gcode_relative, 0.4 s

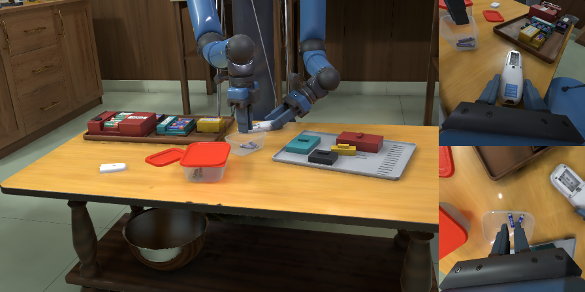R 589 -54 68, -2 2 -100, -86 51 3, 14. L 416 35 22, 22 -82 -53, -97 -26 0, 49. Base. Camera 1871 -58 505, -93 -5 -36, -3 100 -6

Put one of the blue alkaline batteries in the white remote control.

T1 G91 G1 X-2.4 Y3.3 Z-19.6 A-0.7 B-1.1 C1.3 S0.0
T2 G91 G1 X0.0 Y0.0 Z0.0 A0.0 B0.0 C0.0 S39.3
